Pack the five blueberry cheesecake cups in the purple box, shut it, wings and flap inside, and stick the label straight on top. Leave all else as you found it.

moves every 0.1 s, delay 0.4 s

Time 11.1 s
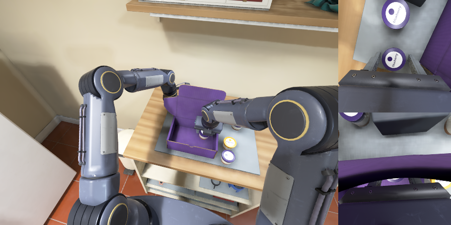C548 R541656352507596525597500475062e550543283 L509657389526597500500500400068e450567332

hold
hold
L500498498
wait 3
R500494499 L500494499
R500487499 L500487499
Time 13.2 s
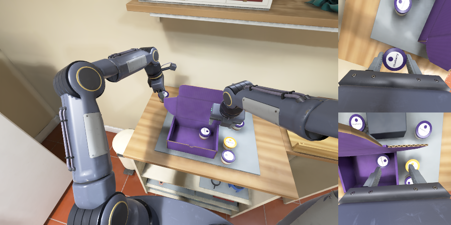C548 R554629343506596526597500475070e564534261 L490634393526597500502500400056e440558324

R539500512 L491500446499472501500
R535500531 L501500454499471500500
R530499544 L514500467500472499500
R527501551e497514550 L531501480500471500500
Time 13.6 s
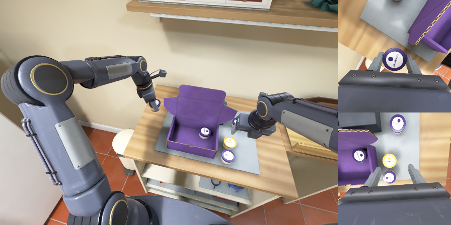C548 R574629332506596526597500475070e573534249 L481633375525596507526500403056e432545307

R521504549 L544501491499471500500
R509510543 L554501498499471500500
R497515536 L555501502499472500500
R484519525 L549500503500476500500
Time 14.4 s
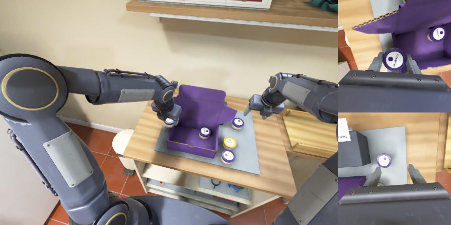C548 R594633361506597525597500475070e573543277 L501634354512597523588500453056e443537296

R497501500 L502499500501498500500
hold
hold
hold
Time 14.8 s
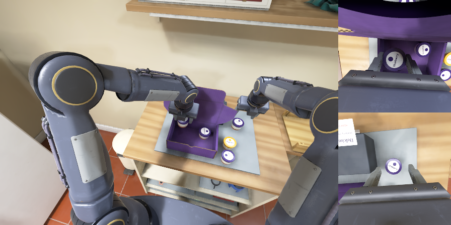C548 R586641366507597525597500475070e570546283 L514634355507597524596500473056e455539300

hold
hold
L499499499
hold
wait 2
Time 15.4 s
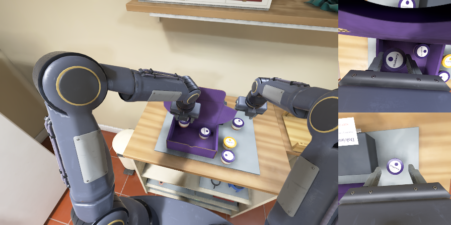C548 R585641366507596525597500475070e570546284 L515634356506597525597500475056e456539300

R500504499 L500504501
R500510499 L500510503
R499518499499500500500 L501518506499500500500
R499524499 L501525506
R499527499 L501531504
R500524498 L500532501
R500517498 L500529500
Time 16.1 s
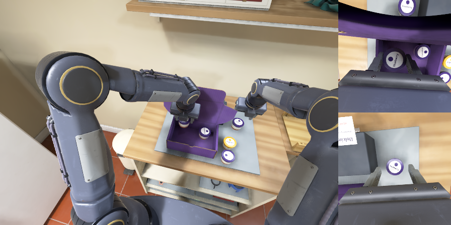C548 R586643366507596526597500475070e570547285 L515636356506597525597500475056e457539302

R499511499 L499523499
L499514499
L499507499
L500502499
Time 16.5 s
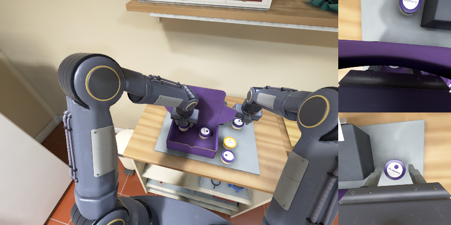C548 R585653366507597525597500475070e570550289 L515648358506597524597500475056e462543307

hold
hold
R500500499500500500483 L500499499500500500505
hold
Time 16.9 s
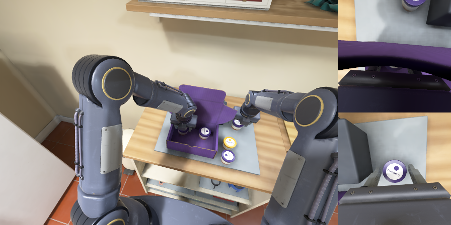C548 R585657366507597525597500475070e570551290 L515656358506597525597500475056e465545310

hold
hold
hold
hold
hold
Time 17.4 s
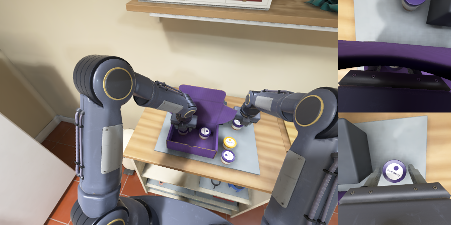C548 R585657366506597525597500475070e570552290 L515656358506597524597500475058e465545310

hold
R499493499 L499494499e494499501
R499486499 L499487499
R500476499 L499477500
R501469498 L499469499
R506464492 L498460499
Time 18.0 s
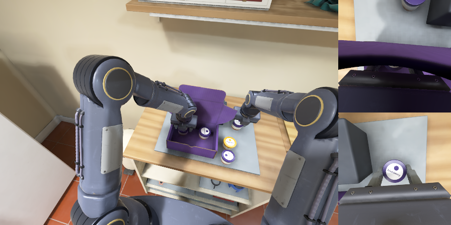C548 R585657366506597525597500475056e570552291 L515656358506597524597500475061e465545310

R511463484 L495456499501502499509
R514468474 L486460497501505498500
R512475467 L476469495502509498500
R502485463 L464481493502514498500
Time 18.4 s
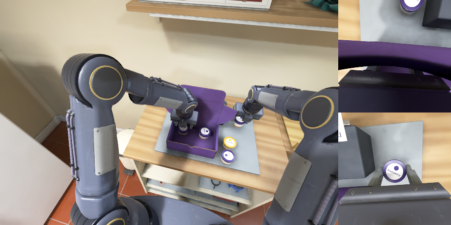C548 R585649366506597525597500475056e570548286 L515647358506597524597500475061e461543307

R489490462 L453489492503518497500
R471495466 L446495492504521496500
R456498473 L446498494504522495500
R446500481 L454499503504522496500
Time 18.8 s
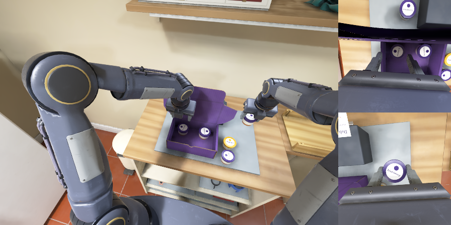C548 R590636357506597525597500475056e573541274 L510632358510596525595499468070e450538299

R441501486 L463499514504523496500
R439501489 L477500529504524496500
R439501490 L488500542504524496500
R443501491 L498500552504523496500
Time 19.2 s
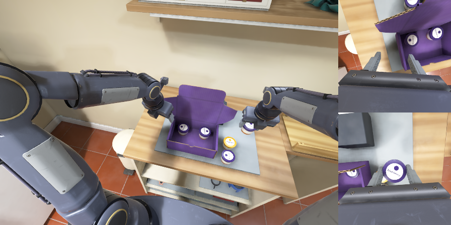C548 R580633343507597525597500475056e571536262 L490629355523594526582496443070e432536287

R448501491 L503499557504523496500
R459500493 L506499558505523496500
R471500495 L509499554505523495500
R484499497 L517501545504520496500
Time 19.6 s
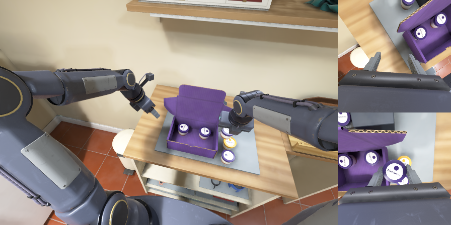C548 R556634339507597525597500475056e563534260 L479629366537591521559495419070e428539292

R493500498 L525504533504517497500
R499499498 L537506517503512498500
L546508503502507498500
L555511493502504499500
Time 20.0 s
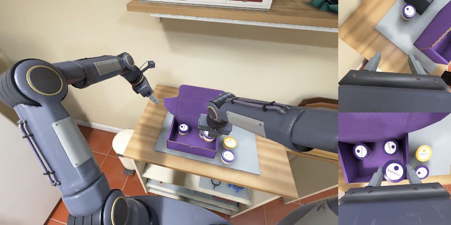C548 R538634336507597525597500475056e556533261 L481629389548587511529496404070e428551313

L558513488
L559513487
L557512487500499500500
L551511488
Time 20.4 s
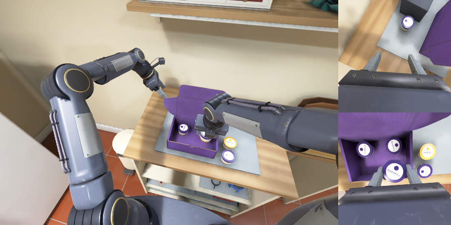C548 R536634336507597525597500475056e556533261 L495632398553585504510499401070e434561326

L543509489
L530506492
L520504494
L509502497
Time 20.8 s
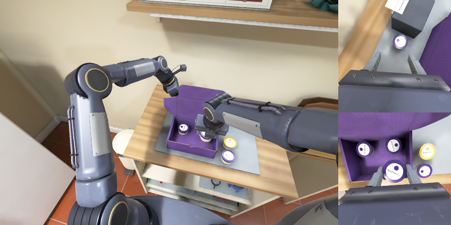C548 R536634336507597525597500475056e555533261 L519638393553585505509500400070e446563329

hold
L500499499
hold
hold
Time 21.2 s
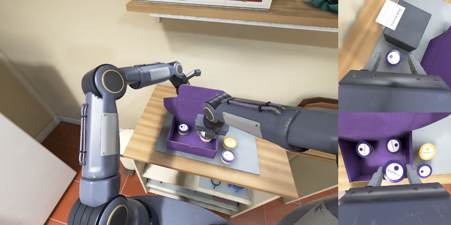C548 R536634336506597525597500475056e555533261 L533641390553585505510500400070e454564331

hold
R500504499 L500504500
R500510499 L499510500
R500520500501500500500e489503511 L499518500
R500527500 L499523499
R500531499 L500525499501501500500
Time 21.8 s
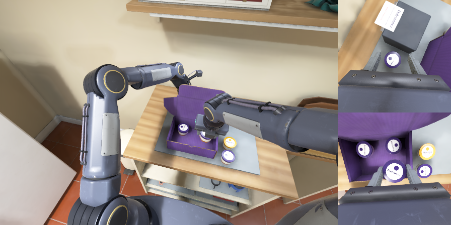C548 R536634336506597525597500475056e555533261 L534641390553585505510500400070e454565331

R501532499 L499524499
R500527499 L500517499
R500521499 L500510498
R500513498 L500504499
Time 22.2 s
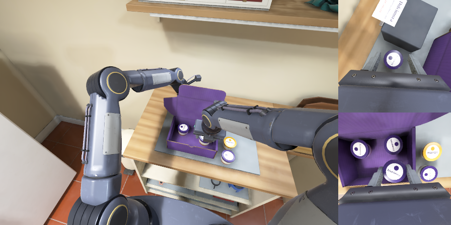C548 R536644336507597525597500475056e552534265 L533649390553585505509500400070e455567333

R500507498
R500502499 L500499499
hold
hold
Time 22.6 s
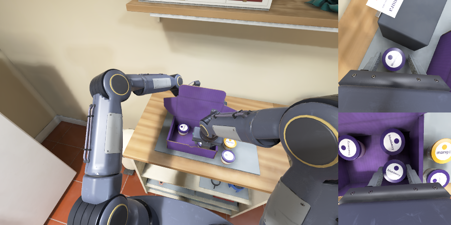C548 R537655336507597525597500475056e547537272 L533656390553585505509500400070e455571335

R500499499500500500510 L500499499500500500483
R500499499500500500505
hold
hold
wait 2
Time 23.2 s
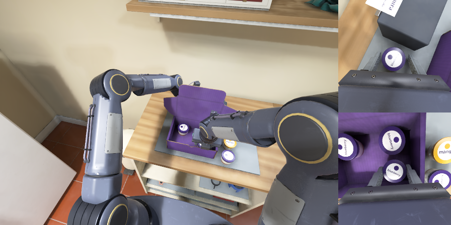C548 R537656336506597525597500475056e546538274 L533656390553585505509500400070e455571335

hold
hold
hold
hold
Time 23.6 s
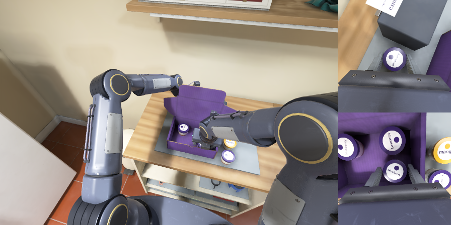C548 R536656336506597525597500475066e546538274 L533656390553585505509500400056e455571335

hold
hold
L501499499
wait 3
R500494499 L500493499
R500487499 L500486499
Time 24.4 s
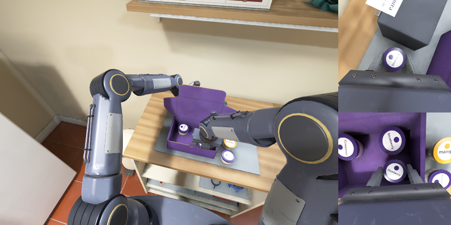C548 R536656336506597525597500475061e546538274 L533656390553585505509500400056e455571335

R500476499 L500476499
R500468499500499500500 L498468499
R501463498500496500500 L489465499
R503464497500493500509 L479466500
R505471496500486500500 L464473502
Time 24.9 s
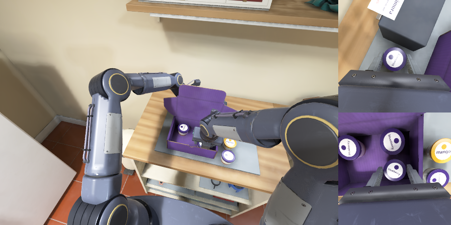C548 R536653336506597525597500475061e547537272 L533653390553585505509500400056e455570335

R507481495500480500500 L453481502
R509493494500473499500 L445489502
R511500492500468499500 L439493503500499500500
R511503491500467500500 L437495504500496500500
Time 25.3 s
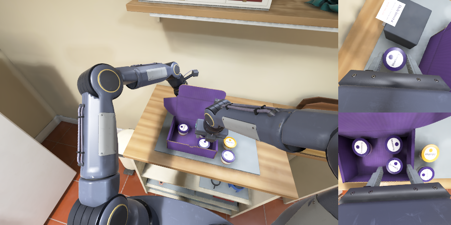C548 R537638335504597526598500482061e554534263 L527639390553585505509500400056e451564330

R512503491500466500500 L436495503500493500500
R512503491500465500500 L440494501500488500500
R512503491500465500500 L445495497500483500500
R513504491500465500500 L456496487500479500500
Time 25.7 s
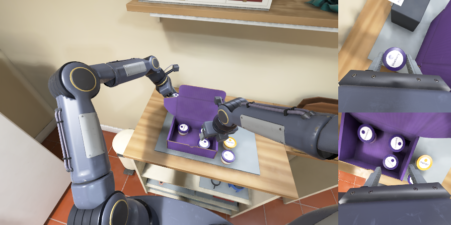C548 R541636333495597525598499522070e565533258 L504635392553585506510501401056e438560325

R513504490500466500500 L470497476499477500500
R513503489500466500500 L488497462499476500500
R513503489500466500500 L504498453500477500500
R513503490500466500500 L518499451500478501500
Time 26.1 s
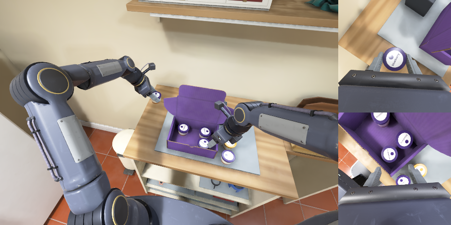C548 R546637330483597520576500565070e573535256 L480633392551584516529501404056e426555316

R513504491500467500500 L526500454499478501500
R512503492501470500500 L531500461500480500500
R510503492501474500500 L532500469500482499500
R509502492500477499500 L532500473499483499500
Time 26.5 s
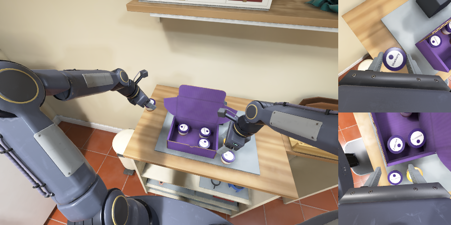C548 R551639326476597510537500593070e579537257 L477633377543584532559500419056e425543299

R508502494500480499500 L532500475499484500500
R507501495500482500500 L532500474500485500500
R506501494500484500500 L532500474500484500500
R505501495500487500500 L533500474500484499500
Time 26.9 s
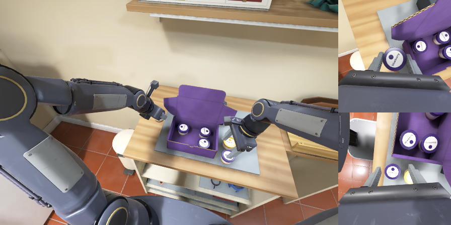C548 R556640323474597500497499600070e582539259 L489633362533585542579500439056e432536288

R505501496500490500500 L534500474500483499500
R503500498500494500500 L526500479500487499500
L518499485500491500500
L508499492500495500500
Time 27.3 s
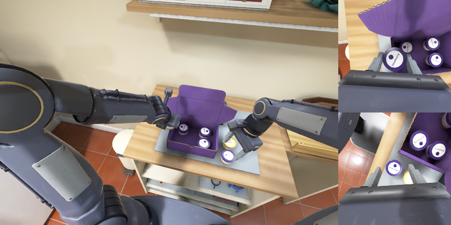C548 R559641321475597493472500596070e584540261 L501634352522585548591500458056e443533284

L503499496
hold
hold
R499504499 L499504499
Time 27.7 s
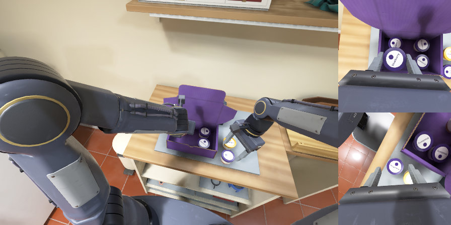C548 R560641320476597491465500594070e584541261 L511634345514585551596500473056e455532281

R500510499 L499511499
R501518499 L499520500
R501523500 L500526500500499499500
R500526500 L499531499
R500525499e499507517 L499532499
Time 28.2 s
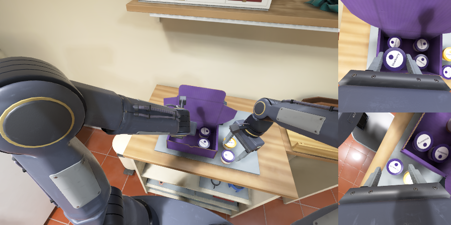C548 R560642320476597491465500594070e585541262 L511635344514585551597500474056e456532280

R500518499e498505513 L500528499
R499511499e500504508 L499523498
R499505499 L499513498
L499506499500500500500
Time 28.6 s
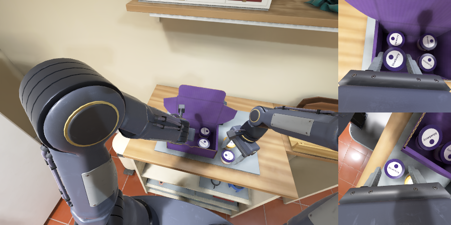C548 R560652320476597491465500594070e586543267 L511647344514585551597499475056e468533282

L499502500
hold
hold
R499499499500501500483 L499500499500500500510
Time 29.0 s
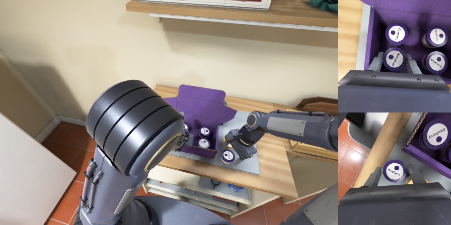C548 R560657320476597491465500594070e585545271 L511655344514585552597500475056e486538277

L499500499500500500505
hold
hold
hold
hold
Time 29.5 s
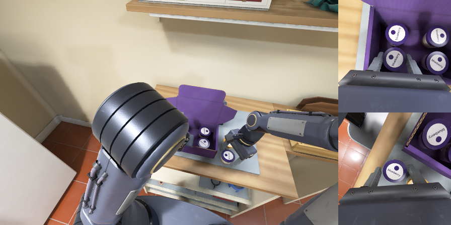C548 R560657320476597491466500594070e586545271 L511655344514585551597500475056e488539276

hold
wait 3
L499500500
hold
hold
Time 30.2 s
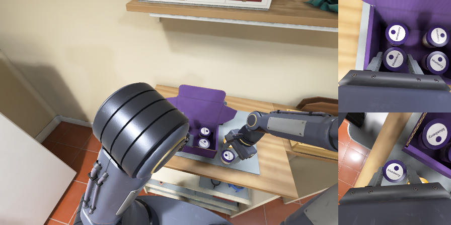C548 R560657320476597491466500594057e586545271 L511655344514585551597500475061e488539276

L499499499
hold
R500499500 L499499499
R500494500 L499495499
R499488499 L499489499
R498478499 L499479500
R499471500 L499470500
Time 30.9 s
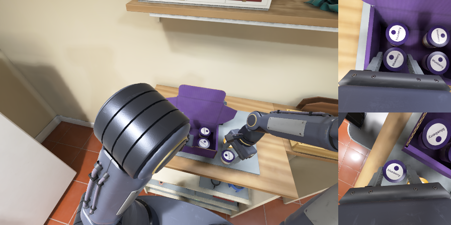C548 R560657320476597491466500594057e586545271 L511655344514585551597500475061e488539276

R500463502 L496461501500503499500
R498461505500502500500 L493456503499506498460
R492465510500506500500 L487454506498510496460
R486474515499509500500 L483456508498515494460
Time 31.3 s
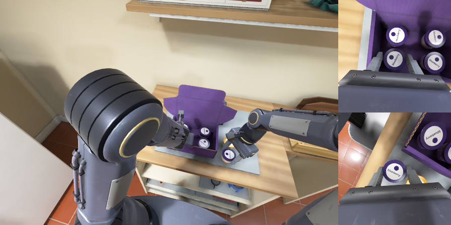C548 R560652320476597491466500594057e585543268 L511651344514585551597500475061e477535281

R480485517500510500500 L480464510498517493460
R477494517500510500500 L481471510498517493463
R476498517500511500500 L481473509498517494500
R473499516500512500500 L480473509498518494500
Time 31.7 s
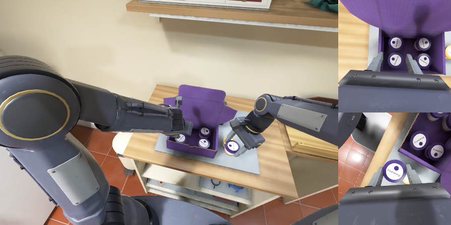C548 R559637323475597493469499595057e583540261 L509634346520585549595496468052e450532282

R468500516501512500500 L479473509498519493500
R464501517501513500500 L478471509497520492500
R462501519500514500500 L476468511497522491500
R460500520500515500500 L473464513497525490500
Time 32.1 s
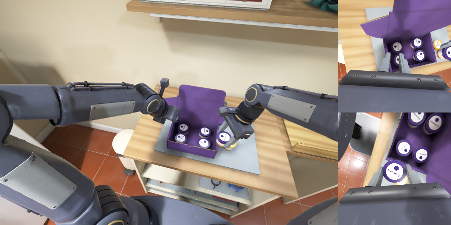C548 R550634330475597495484500599057e581540265 L501620350539584539584486447021e431534277

R464501517500513500500 L473466514497525490500e502504526
R472500512501510500500 L476471514498523491500
R484500507501506501500 L483482511498517493500
R492499503500503501500 L491489508499512496500
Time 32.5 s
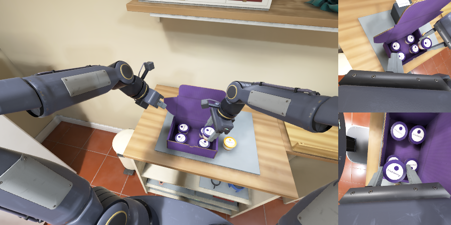C548 R536634338475597501503500600057e575541272 L491608355557580522563475427000e427535275

L496495504499506498500
R500499499
hold
hold
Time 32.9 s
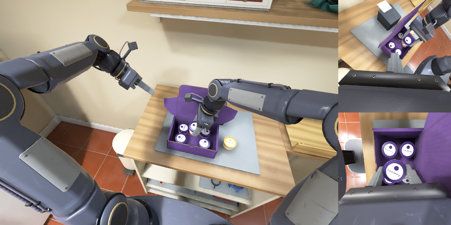C548 R524635344475597505518500598057e569542277 L481596361570572499534466412000e429537285

L501500499
hold
hold
L502499499
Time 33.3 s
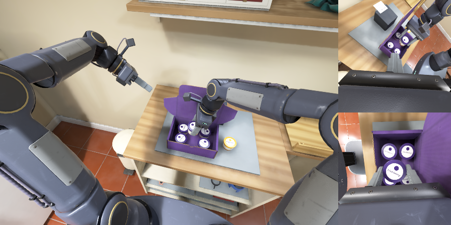C548 R523635344475597505518500598057e568542278 L480595362571570495529464411000e429538289

hold
L502499499
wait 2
R501503501
R503509503
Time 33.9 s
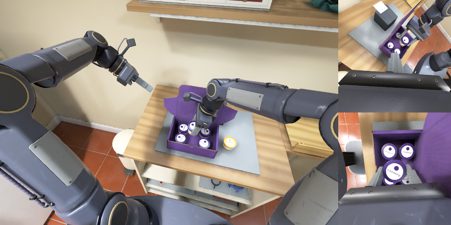C548 R524635344475597505518500598057e568542278 L481595362571570495529464411000e429538289

R504519504
R504526505501500500500
R503531503
R501532501
R501529499
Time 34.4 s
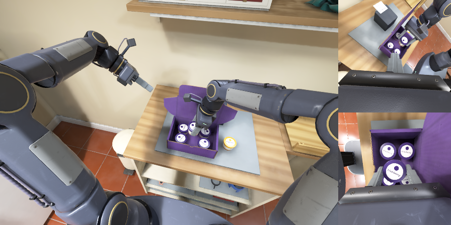C548 R524637345475597505518500598057e568543279 L481595362571570495529464411000e429538289

R501522499
R500513499
R500507499500500500510
R500503499500500500505
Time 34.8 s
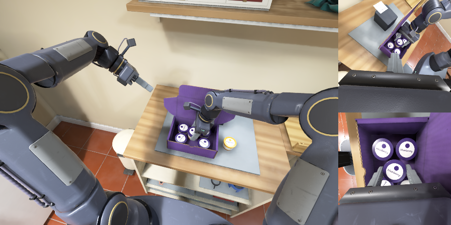C548 R525650347475597505518500598057e568547286 L481595362571570495529464411000e429538289

hold
hold
hold
hold
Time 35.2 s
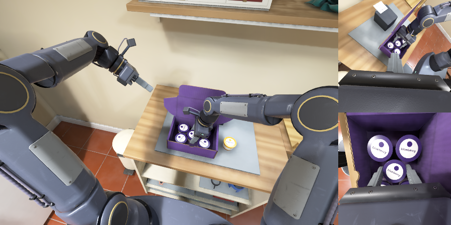C548 R525656347475597505518500598057e568550289 L481595362571570495529464411000e429538289

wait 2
R501493499 L506498503
R501486499 L512496508500501500500
R500477499e497491489 L522494515
R500469499 L530492522
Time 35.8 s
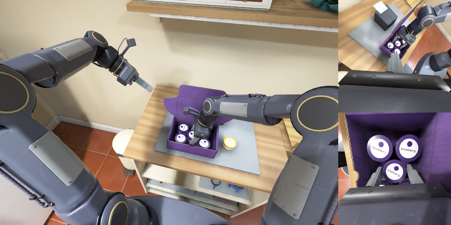C548 R525656347475597505518500598062e568550289 L481595362571570495529464411000e429538289

R505463497500502501500 L538490527
R512461494499505502492 L545489528
R523465489498509503500 L550490521
R532473484496513504500 L549492509
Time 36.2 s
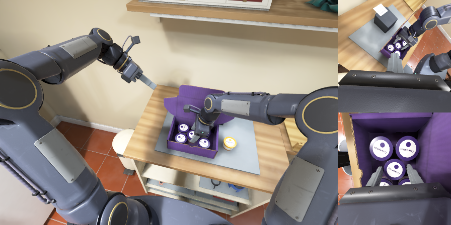C548 R525651347475597505518500598062e568548287 L485594366571570494528464411000e431539293

R543480479495517506500 L549493494501500500500
R549486476495519507500 L546495482
R553489475495521508500 L539498478
R554490476494522508500 L531499479
